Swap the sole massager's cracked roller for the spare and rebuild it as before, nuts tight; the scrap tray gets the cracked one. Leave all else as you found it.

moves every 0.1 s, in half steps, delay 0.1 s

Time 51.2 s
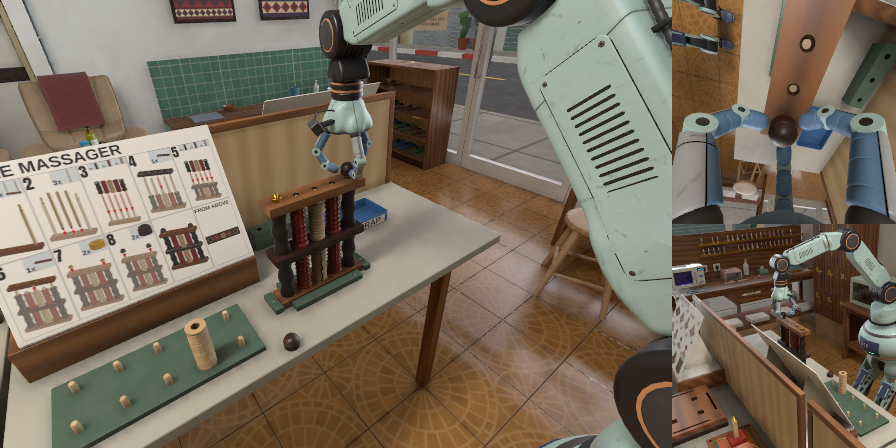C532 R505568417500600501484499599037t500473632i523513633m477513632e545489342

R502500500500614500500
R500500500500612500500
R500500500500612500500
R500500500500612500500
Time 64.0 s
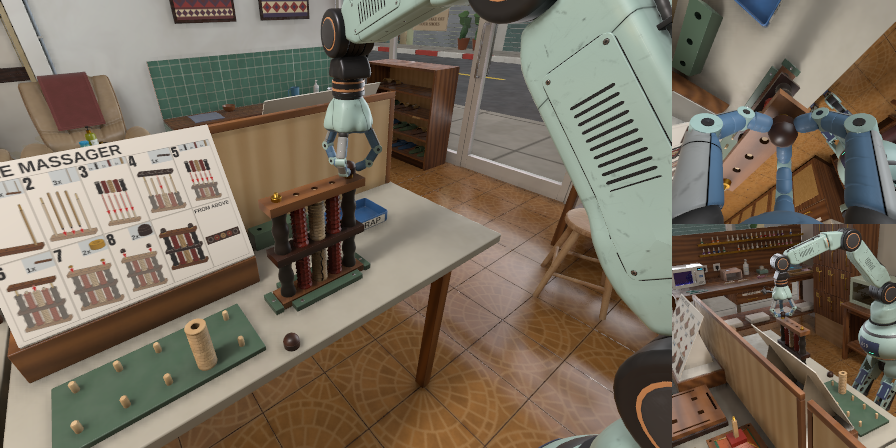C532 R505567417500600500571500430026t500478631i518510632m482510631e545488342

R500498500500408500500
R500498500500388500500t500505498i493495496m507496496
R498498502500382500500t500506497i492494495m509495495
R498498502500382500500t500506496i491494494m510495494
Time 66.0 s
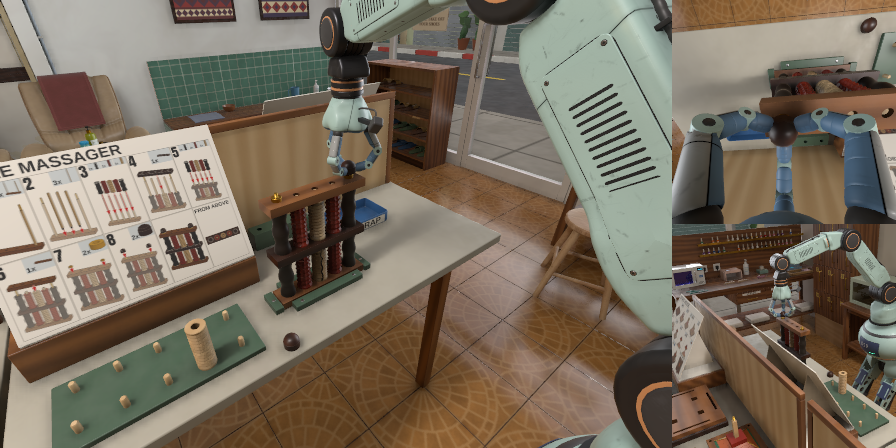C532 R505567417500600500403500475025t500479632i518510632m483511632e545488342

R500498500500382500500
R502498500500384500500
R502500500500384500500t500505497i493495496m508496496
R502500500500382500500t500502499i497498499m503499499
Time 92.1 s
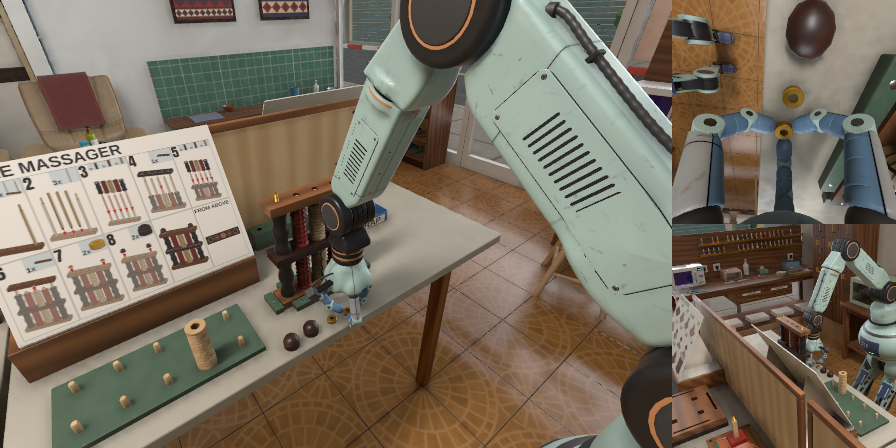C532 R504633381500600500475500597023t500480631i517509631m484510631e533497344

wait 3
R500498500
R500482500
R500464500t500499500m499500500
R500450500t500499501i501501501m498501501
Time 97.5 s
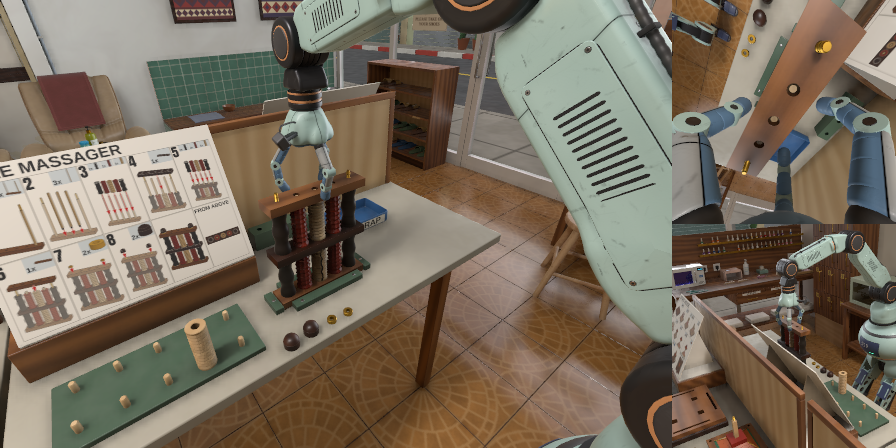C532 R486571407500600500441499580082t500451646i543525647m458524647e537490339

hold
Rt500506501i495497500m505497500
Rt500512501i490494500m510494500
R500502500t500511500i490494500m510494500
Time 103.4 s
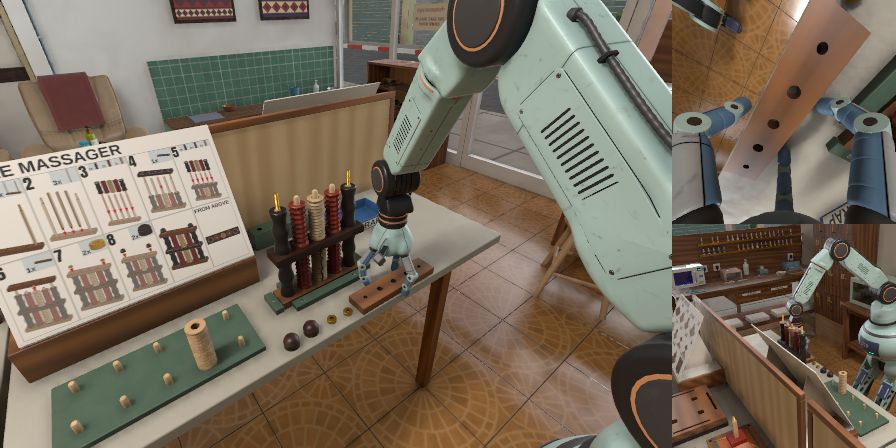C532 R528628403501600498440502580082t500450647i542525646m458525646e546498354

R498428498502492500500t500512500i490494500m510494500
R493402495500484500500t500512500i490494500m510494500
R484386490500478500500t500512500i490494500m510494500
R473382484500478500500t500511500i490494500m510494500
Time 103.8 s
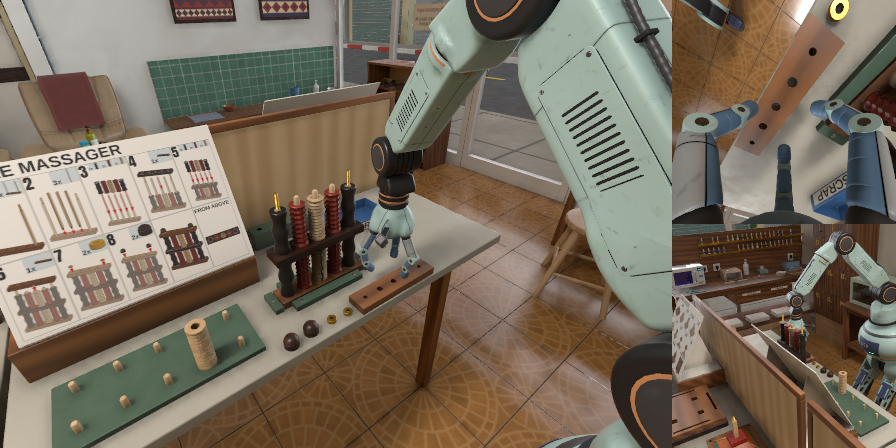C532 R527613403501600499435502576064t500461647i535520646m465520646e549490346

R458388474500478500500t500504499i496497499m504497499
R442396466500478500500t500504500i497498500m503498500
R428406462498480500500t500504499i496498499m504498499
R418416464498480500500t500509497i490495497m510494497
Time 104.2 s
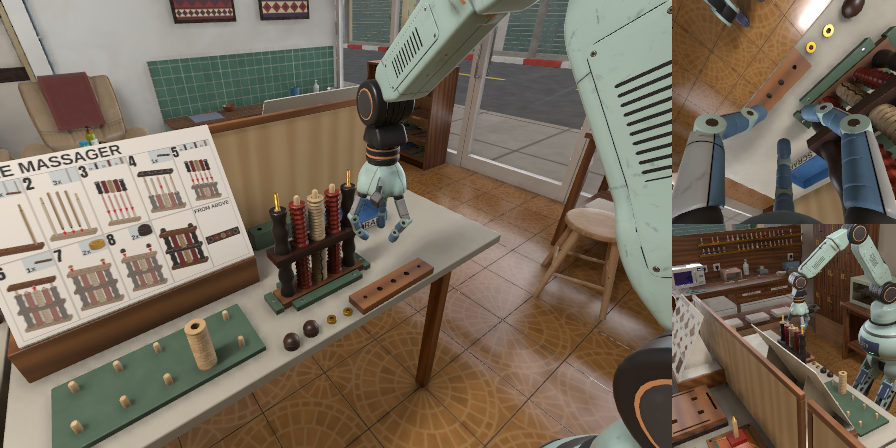C532 R517586396501600500422501562045t500470646i527515646m473515646e550479330

R411422471500478502500t500502500i499499500m502499500
R406422480500478502500t500505499i494497498m506497498
R403428490498478500500t500496502i503502502m496502502
R398430497498478500500
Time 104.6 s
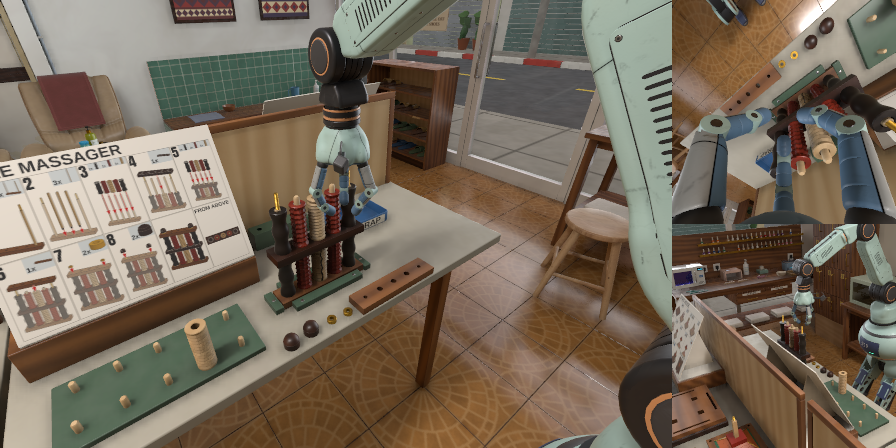C532 R497569390500600500413500549032t500476645i521512644m479512645e546479326

R399442503500478502500i504502502
R404458504500476502500
R424488505500478502500
R448516506500482502500
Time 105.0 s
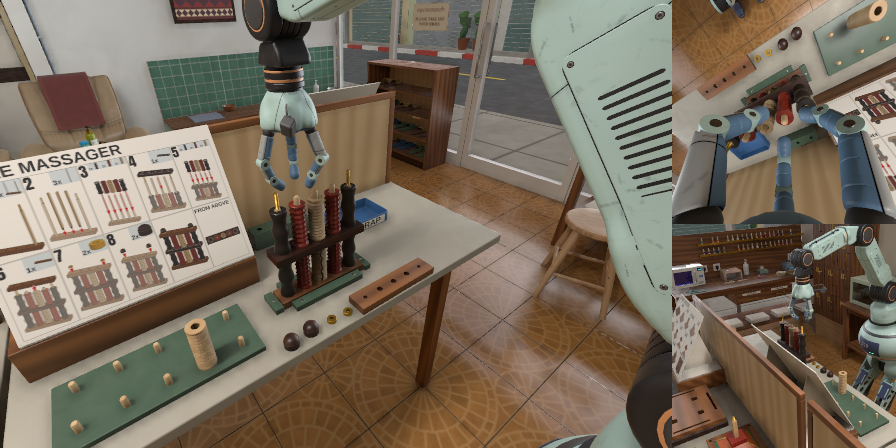C532 R478558391500600500406500535040t500472647i524514646m476514646e538484329

R472536504500488500500
R490544501500494500500
R498532500
hold
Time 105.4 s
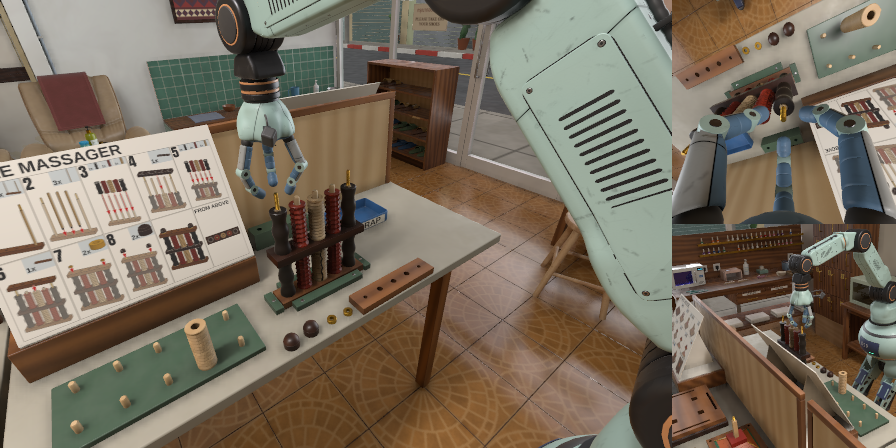C532 R471565391501600500404501526040t500472647i524514646m475514646e533488332

hold
hold
hold
R500524500
R500546500500498500500
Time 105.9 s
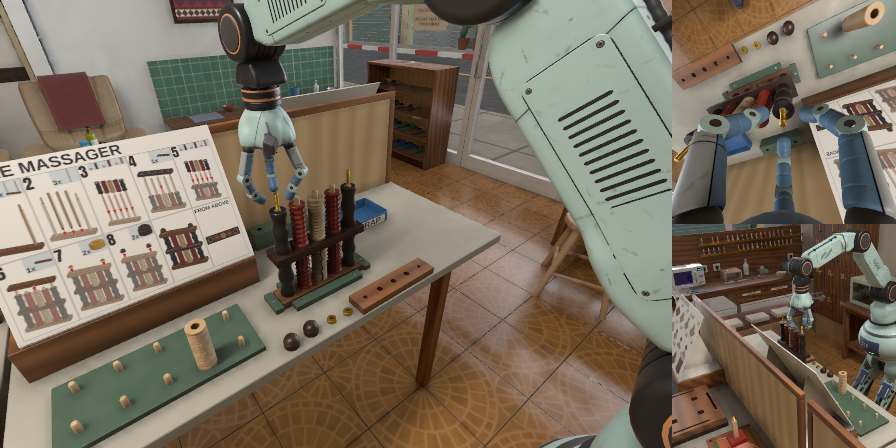C532 R471566391500600500404500526040t500472647i524514646m475514646e532488333

R500550500
R500542500
R502534500
R502526500500500502500
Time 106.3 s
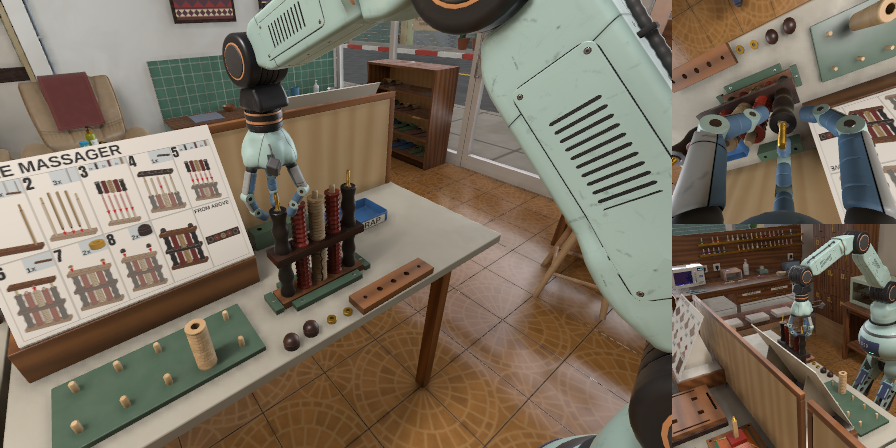C532 R471575391500600500403500525040t500472647i524514646m475514646e531490334

R500514500
hold
hold
Rt500505500i496498500m504498500
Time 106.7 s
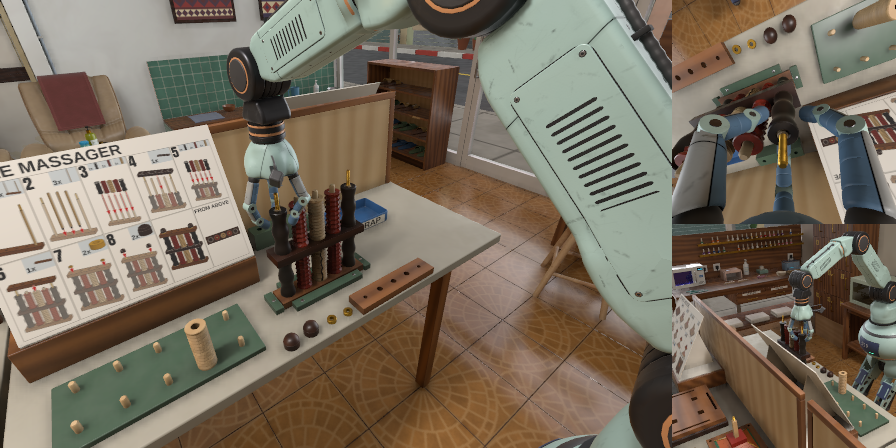C532 R471579391499600500403499525040t500472647i524514646m475514646e531490334

hold
Rt500505500i496497500m504498500
Rt500505500i496497500m504498500
Rt500501500i499499500m501499500
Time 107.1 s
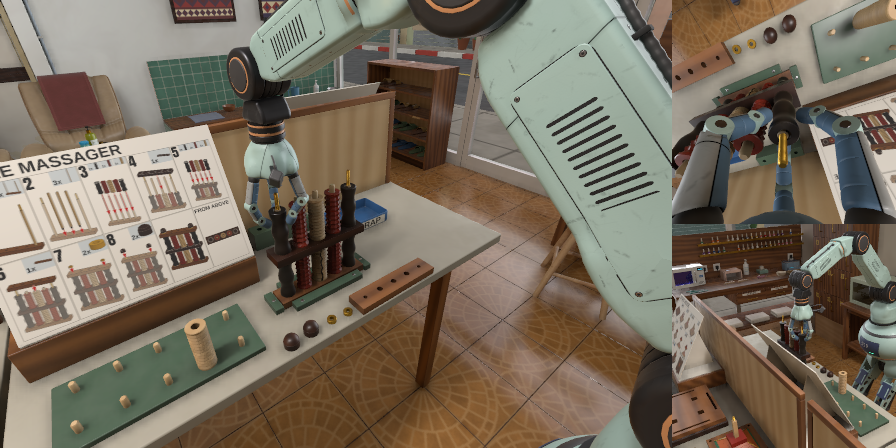C532 R471578391499600500403499525032t500477647i521512647m479512647e531490334

Rt500506498i493496497m507496497
R500502500t500510495i487493493m513492493
Rt500513494i484491492m516490492
Rm515491492
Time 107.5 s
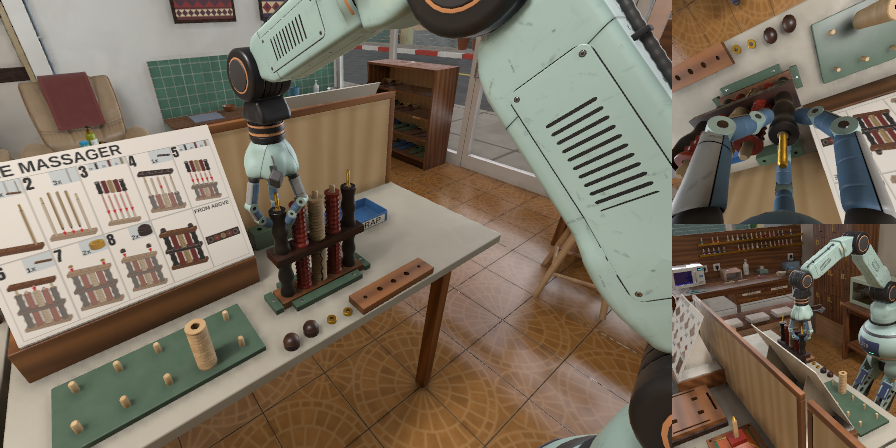C532 R471579391499600500403499525028t500478646i519511646m480511646e531490334

hold
Ri486492493
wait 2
R500488500
R500474500
R500456500
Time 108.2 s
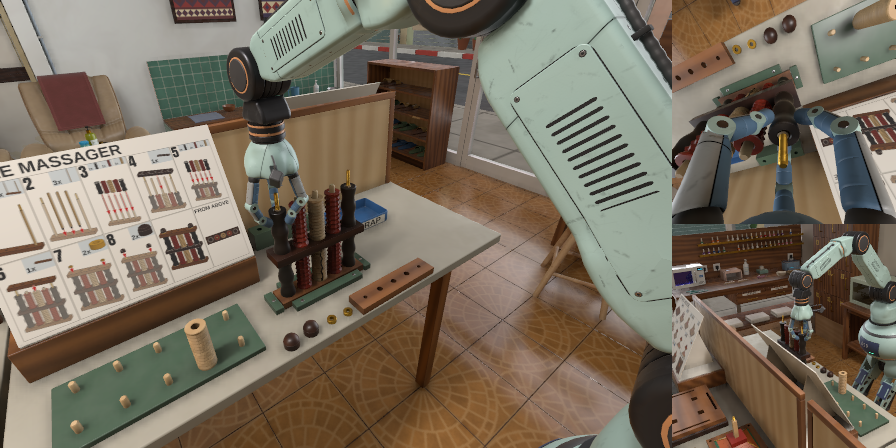C532 R471578391499600500403499525028t500479646i519511646m481511646e531490334

R498440500
R498428500
R500418502
R500412502
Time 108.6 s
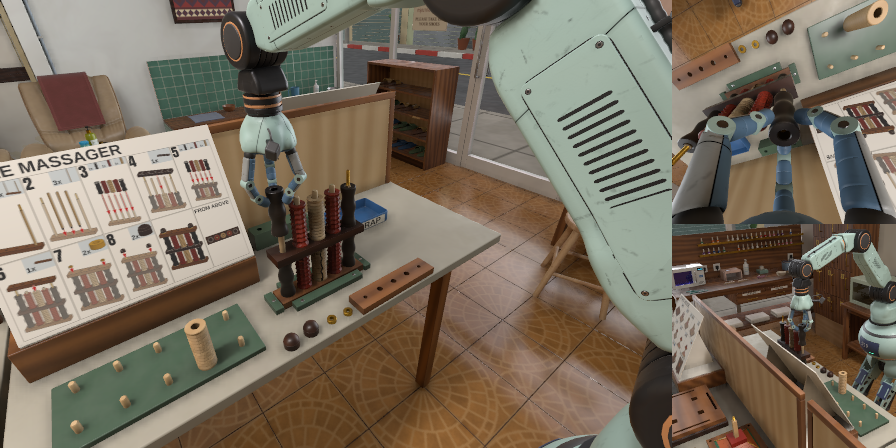C532 R471563391499600500403499525027t500479646i519511646m481511646e533487332

R500412500
R498418500
R496430501
R489456496
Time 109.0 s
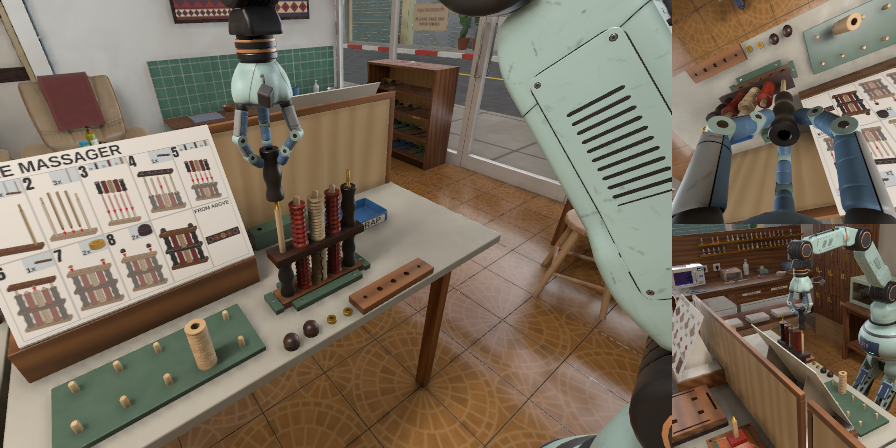C532 R471547392499600500403499525027t500479646i519511646m481511646e534487331

R478486487
R456524476
R440556465
R429578460
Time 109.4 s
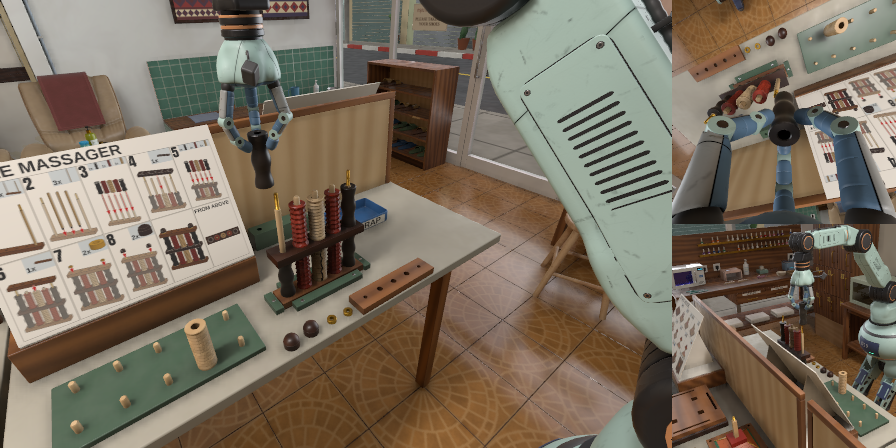C532 R464545388499600500403499525027t500479646i519511646m481511646e529490331

R429588458
R434596461
R442602464
R451610471
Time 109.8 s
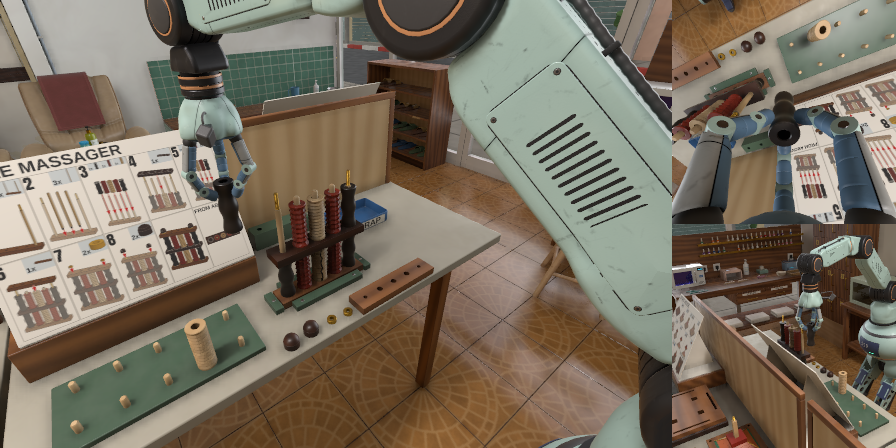C532 R451561380500600500403500525027t500479646i519511646m481511646e522495330

R462614477
R476616485
R487612492
R495590495
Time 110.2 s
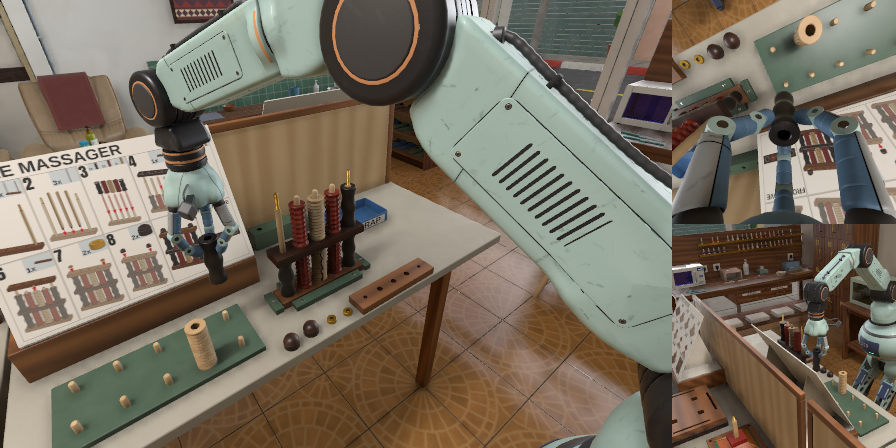C532 R442586375500600500403500525027t500479646i519511646m481511646e514503331

R500562498
R500530500i485492493m513491494
hold
hold
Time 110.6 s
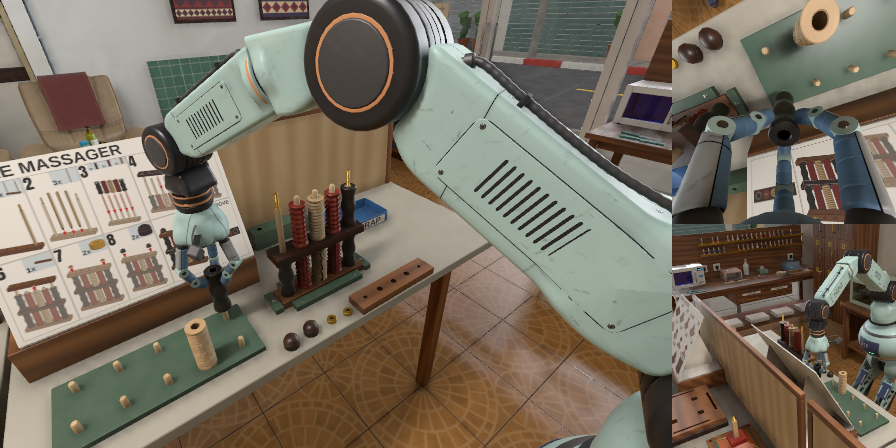C532 R441601374499600500403499525027t500479646i519511646m481511646e511507333

hold
hold
R500502500
R502508500498500498500
R502510500496500499500
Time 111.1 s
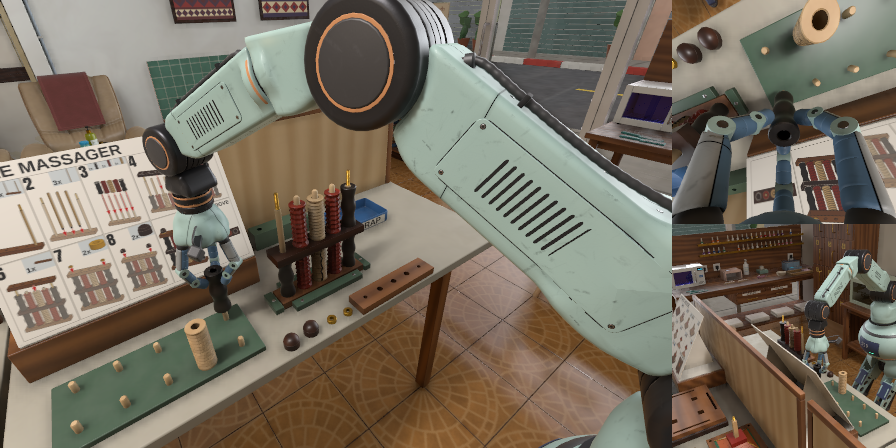C532 R441601374499600500403499525027t500479646i518511646m480511646e511507333

R500510502
R500510502498500498500i487491493m515492493
R502512500
R500512500
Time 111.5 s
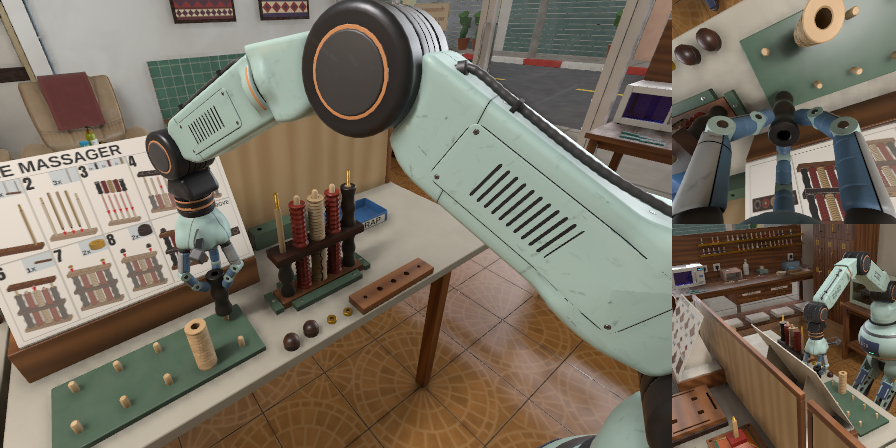C532 R442603375500600498403501525027t500479646i518511646m480511646e510509334

R500512500
R500512500
R500510500
R500510500
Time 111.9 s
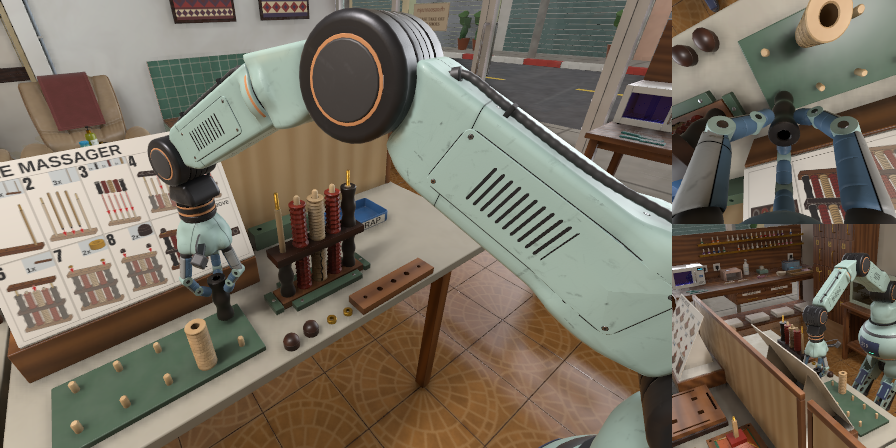C532 R442606375501600498403501525027t500479646i519511646m481511646e509511334

R500510500
R500510500t500507497i492496496m508495496
Rt500501500i499500500m501499500
Rt500498500i502501500m498501500
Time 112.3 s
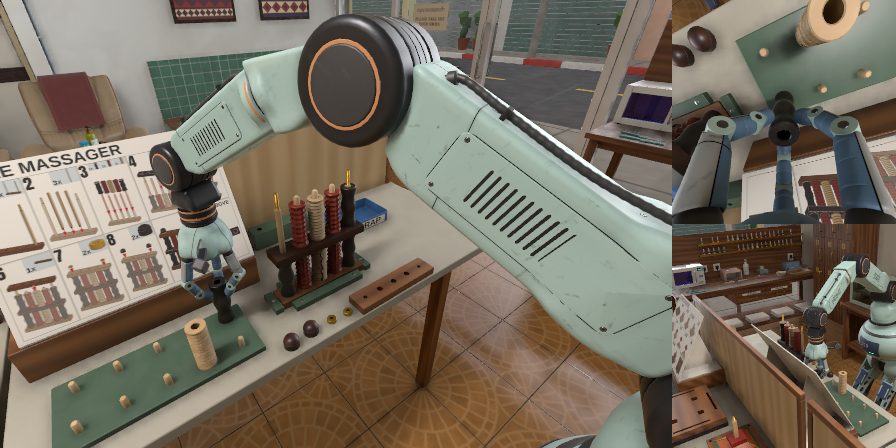C532 R442608375501600498403501525028t500479646i519511646m481511646e509511335

Rt500496500i503502500m497502500
R500502500t500496500i503502500m497502500
Rt500497500
Rt500498500
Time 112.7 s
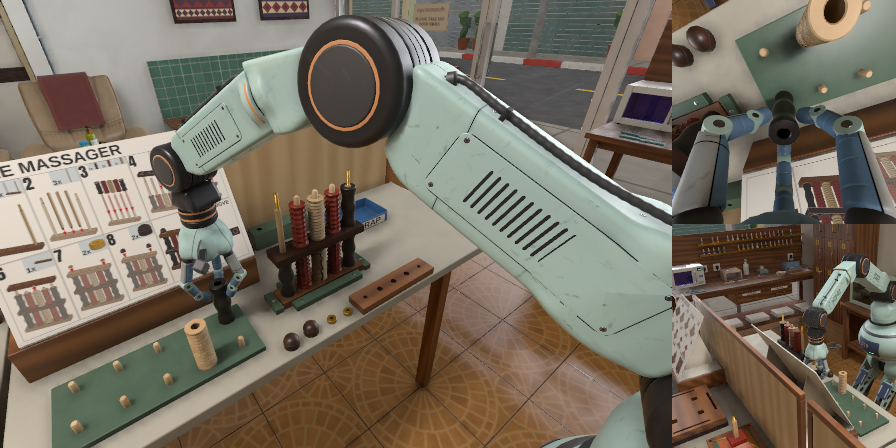C532 R442608375501600498403501525035t500475646i522513646m478513646e509512335

Ri501500500
Rt500499500i501501500m499500500
Rt500499500i501501500
Ri501501500
Rt500499500m499501500
hold
R500494500
R500482500
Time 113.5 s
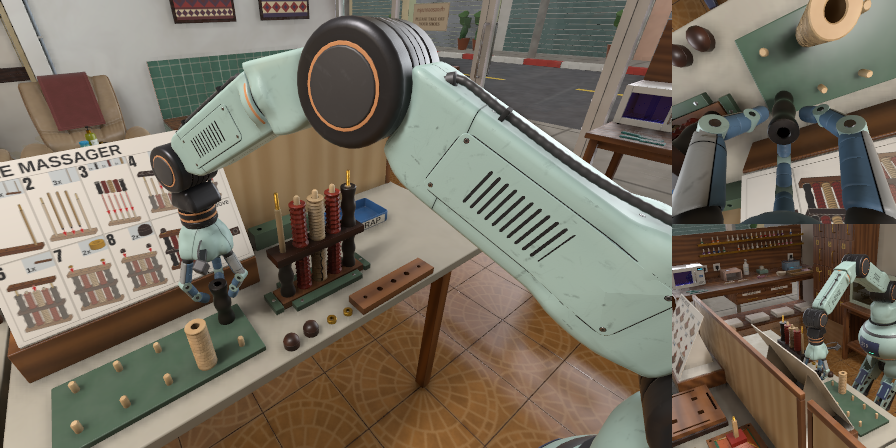C532 R442608375501600498403501525041t500472646i524514646m475514646e509512335

R500468500
R500460500
R500444500500498500500
R502420502500496500500
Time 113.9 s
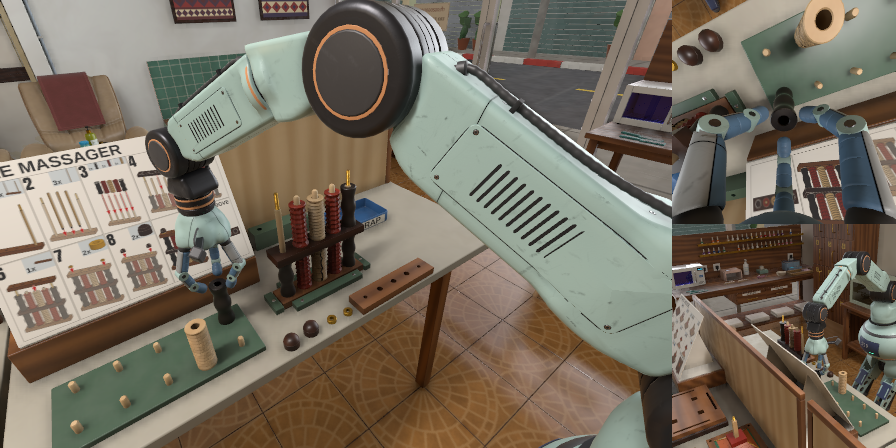C532 R442601375501600498403501525041t500471646i524514646m475514646e510509334

R509398505500492500500
R518386511500490500500
R529388520500490500500
R545396530502490500500
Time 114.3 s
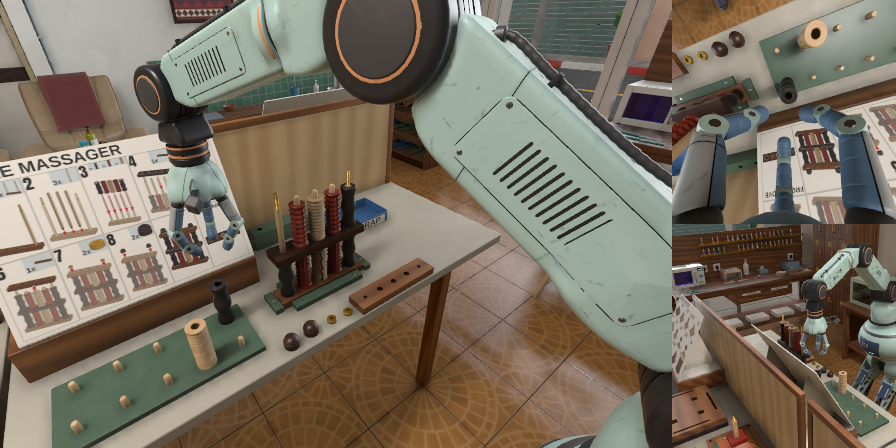C532 R446576377500600498402500518041t500471646i524514646m475515646e517500331

R564410539502490500500
R582434548500490500500
R594454559500490500500
R598474562500490500500
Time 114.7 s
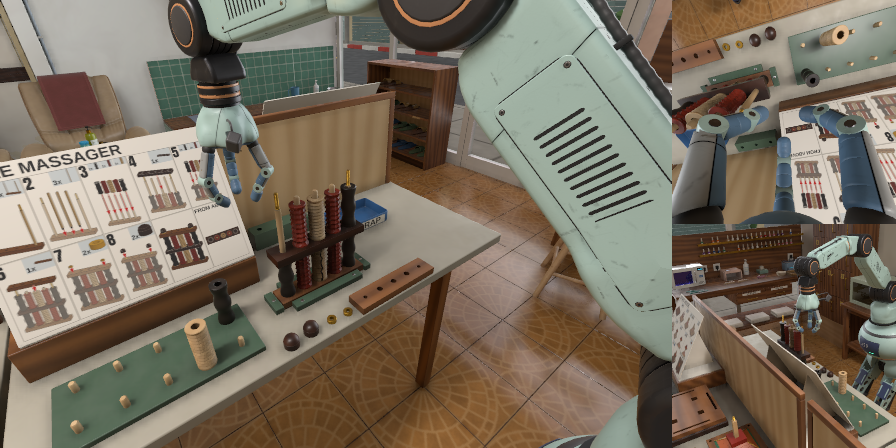C532 R460561385499600499401499512041t500471646i524514646m475515646e525492331

R592490559502490498500
R576506547502492498500
R551520531
R524532513500498500500
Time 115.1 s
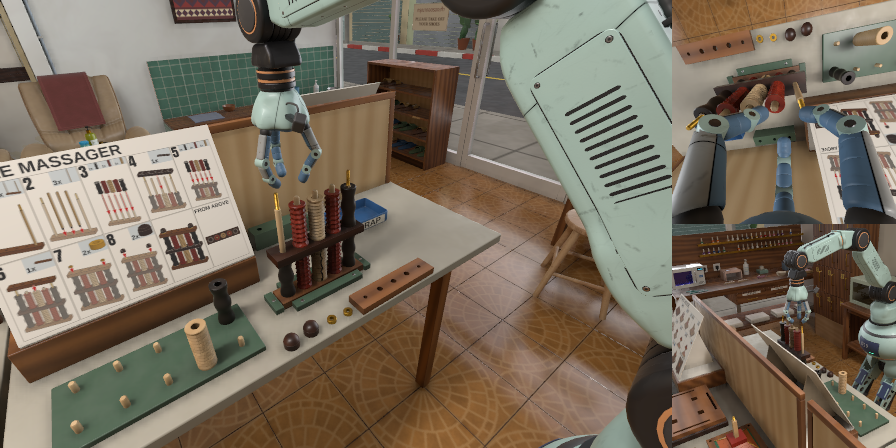C532 R478560397500600500400500505041t500471646i524514646m475515646e535487333

R507532505
hold
R498504500
hold
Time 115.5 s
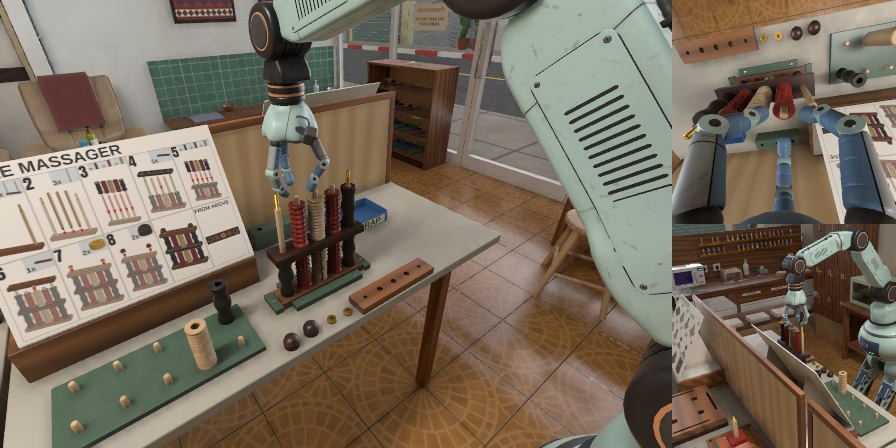C532 R480565398499600500400499505041t500471646i524514646m475515646e536487334

hold
hold
R500524500
R500546500500500498500
R500550500
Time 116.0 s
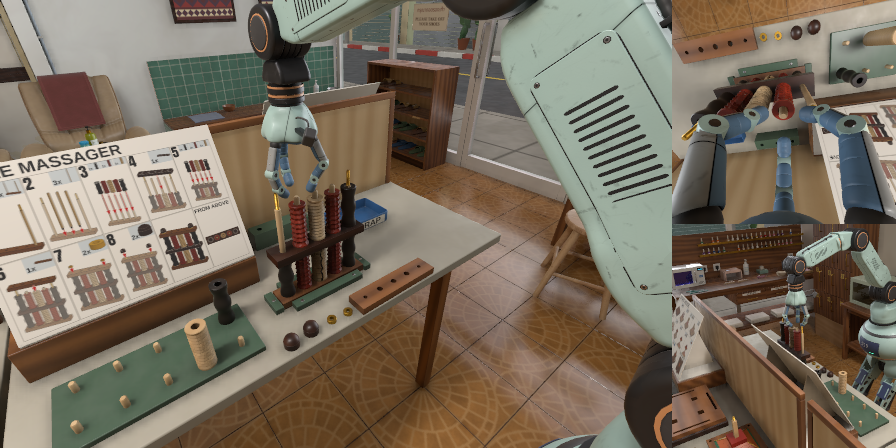C532 R479567398500600500400500505041t500471646i524514646m475515646e536488335

R498542500
R500534500
R500526500
R500516500
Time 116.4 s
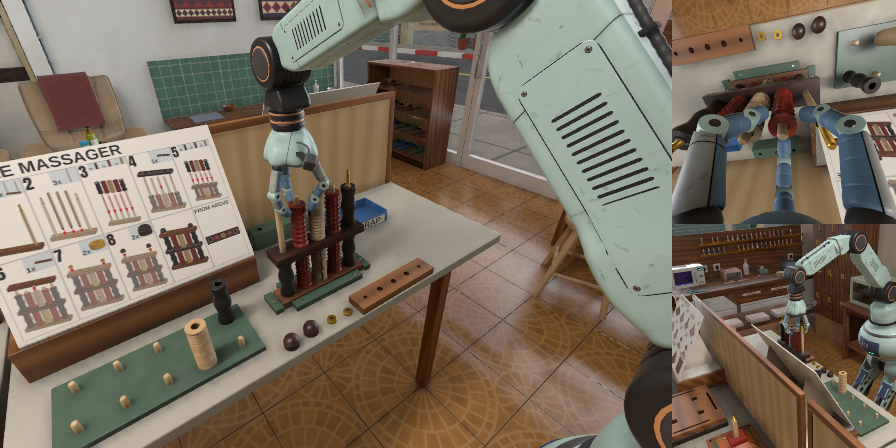C532 R479576398500600500400500505041t500471646i524514646m475515646e534490336

hold
hold
Rt500505500i497498500m504498500
hold
